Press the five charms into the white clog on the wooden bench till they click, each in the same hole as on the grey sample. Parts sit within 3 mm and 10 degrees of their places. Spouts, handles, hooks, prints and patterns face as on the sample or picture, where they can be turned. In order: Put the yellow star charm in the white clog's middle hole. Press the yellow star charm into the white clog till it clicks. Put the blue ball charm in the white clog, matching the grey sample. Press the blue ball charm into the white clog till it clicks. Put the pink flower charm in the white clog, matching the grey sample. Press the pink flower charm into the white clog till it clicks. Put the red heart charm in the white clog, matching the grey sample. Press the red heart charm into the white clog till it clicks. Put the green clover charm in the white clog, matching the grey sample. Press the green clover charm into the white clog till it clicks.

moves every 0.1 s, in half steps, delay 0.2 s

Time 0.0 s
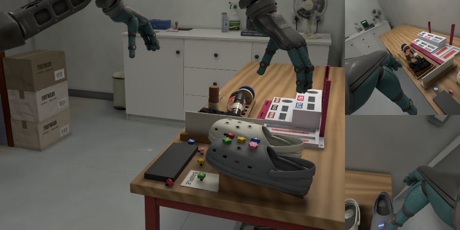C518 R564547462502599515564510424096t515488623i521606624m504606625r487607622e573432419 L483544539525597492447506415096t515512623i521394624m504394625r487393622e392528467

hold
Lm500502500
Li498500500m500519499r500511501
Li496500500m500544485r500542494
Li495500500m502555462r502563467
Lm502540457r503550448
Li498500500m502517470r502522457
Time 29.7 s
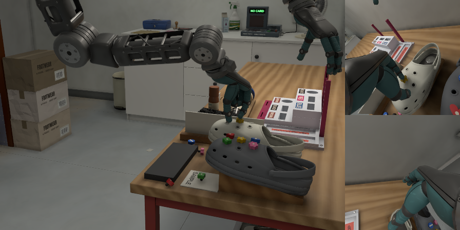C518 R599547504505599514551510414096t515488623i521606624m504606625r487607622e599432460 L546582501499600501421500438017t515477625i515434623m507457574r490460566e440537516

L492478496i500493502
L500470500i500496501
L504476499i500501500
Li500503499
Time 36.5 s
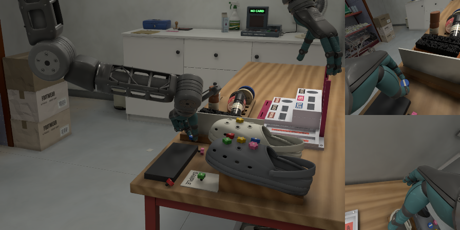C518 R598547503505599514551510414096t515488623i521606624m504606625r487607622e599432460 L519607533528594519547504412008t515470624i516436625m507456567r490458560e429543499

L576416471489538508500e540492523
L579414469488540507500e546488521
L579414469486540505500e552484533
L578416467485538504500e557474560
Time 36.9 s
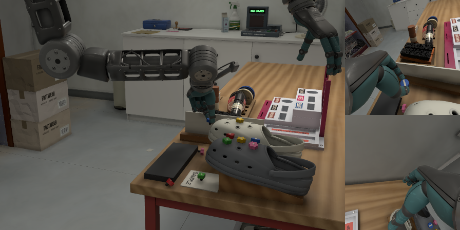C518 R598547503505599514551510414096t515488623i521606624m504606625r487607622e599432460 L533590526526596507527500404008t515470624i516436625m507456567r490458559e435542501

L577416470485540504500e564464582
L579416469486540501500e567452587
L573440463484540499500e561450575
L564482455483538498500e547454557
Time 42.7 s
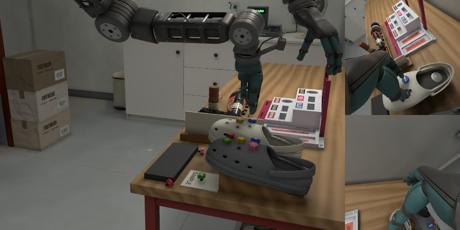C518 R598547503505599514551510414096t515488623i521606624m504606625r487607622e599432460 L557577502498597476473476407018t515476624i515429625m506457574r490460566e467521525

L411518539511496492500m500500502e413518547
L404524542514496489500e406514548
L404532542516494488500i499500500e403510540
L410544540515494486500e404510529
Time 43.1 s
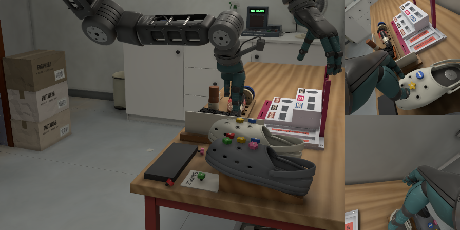C518 R598547503505599514551510414096t515488623i521606624m504606625r487607622e599432460 L545578508502598481473482405017t515475624i516431625m506456574r490460566e454524533

L427566532515494486500e424512512
L450586523516496488500e448516494
L477596510514496489500e479520478
L495594504510496490500e500520470
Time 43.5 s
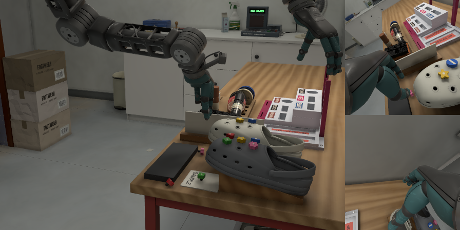C518 R598547503504599514551510414096t515488623i521606624m504606625r487607622e599432460 L528587517512599491476495403017t515476624i515431625m506457575r490460566e436526539

L503574500
L504550499
L503524500502500499500
hold
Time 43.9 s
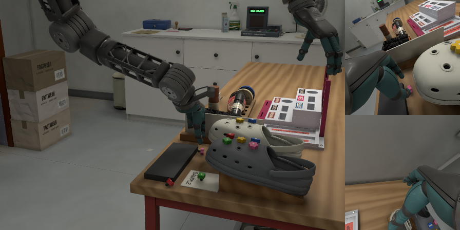C518 R598547503505599514551510414096t515488623i521606624m504606625r487607622e599432460 L525605518518598499478503402017t515476624i515431625m506457575r490460566e434530534

L500500500
hold
hold
L503514500
L503526500
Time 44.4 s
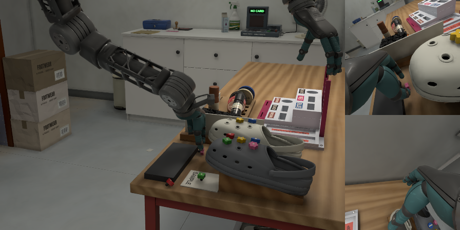C518 R598547503505599514551510414096t515488623i521606624m504606625r487607622e599432460 L525608518519598500478504402017t515476624i515431625m506457575r490460566e434531533

L503528500
L501522502
hold
hold
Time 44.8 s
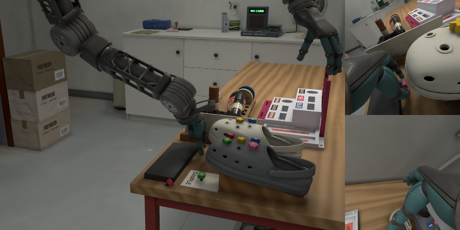C518 R598547503505599514551510414096t515488623i521606624m504606625r487607622e599432460 L526613518519598500478504402017t515476624i515431625m506457575r490460566e435532531

hold
L500502500
hold
hold
Lt500496500i500505500
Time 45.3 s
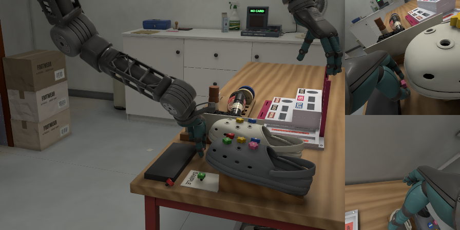C518 R598547503505599514551510414096t515488623i521606624m504606625r487607622e599432460 L526614518519598500478504402017t515476624i515431625m506457575r490460566e436532530

hold
Li500505500
Lt500497500i501505500
Lt500497500i501505500
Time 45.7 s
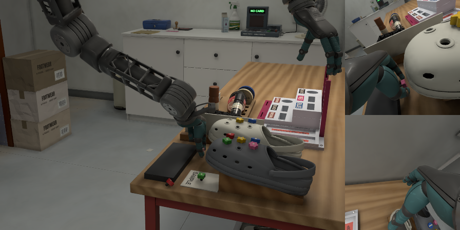C518 R598547503505599514551510414096t515488623i521606624m504606625r487607622e599432460 L526614518519598500478504402011t515472624i515435625m506457575r490460566e436532530

Lt500497500i500503500
Li500504499m500500499r500500499
Lt500496499i500506498m500500497r500500497
Li501506498
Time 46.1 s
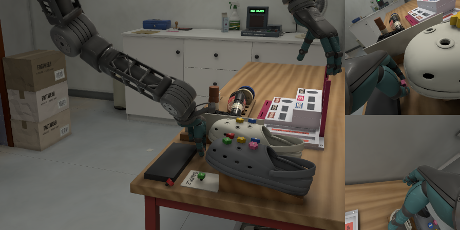C518 R598547503505599514551510414096t515488623i521606624m504606625r487607622e599432460 L526614518519598500478504402009t515471624i515437626m506457575r490460566e436532530

Lt500493498i501507498m500500497r500500497
Li501506499m500500497r500500497
Lm500500497
Lm500500497r500499498
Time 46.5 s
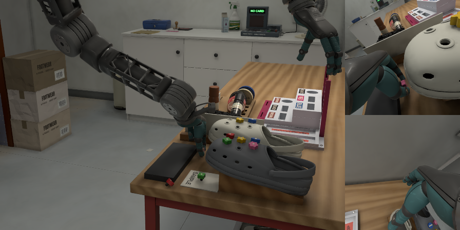C518 R598547503505599514551510414096t515488623i521606624m504606625r487607622e599432460 L526614518519598500478504402009t515471624i515439625m506457571r490460563e436532530

L500498500
L497488500499502498500t501494499m500499498r500499498
L496478501495506496500e486490521
L490478503490514490500e467484537
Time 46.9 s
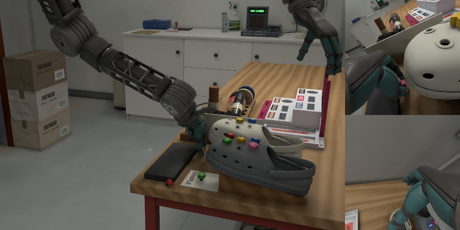C518 R598547503505599514551510414096t515488623i521606624m504606625r487607622e599432460 L526613518519598499478504403009t515471624i516438626m507456568r490459560e435532531

L487482502484522485500
L481488502481526482500
L482490499480528480500
L482492499480528477500
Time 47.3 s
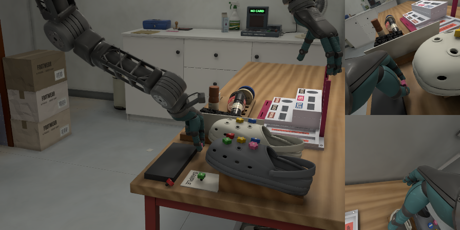C518 R598547503505599514551510414096t515488623i521606624m504606625r487607622e599432460 L524609518526596489468498405009t515471624i516438626m507455567r490458559e429529536

L480494500482526476500
L480494500484524475500e447476522
L482496499484524472500e449478515
L483496500484524472500e449486505
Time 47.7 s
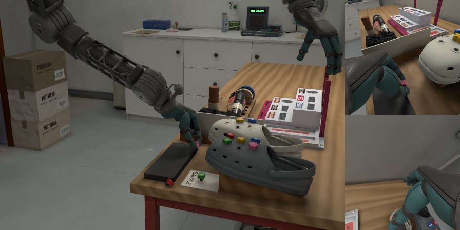C518 R598547503505599514551510414096t515488623i521606624m504606625r487607622e599432460 L521608517536589472450493414009t515471624i516438626m507455567r490458559e417525543

L479500498484524472500e446496491
L480500497485524469500
L482502496485522469500
L482508496488518474500
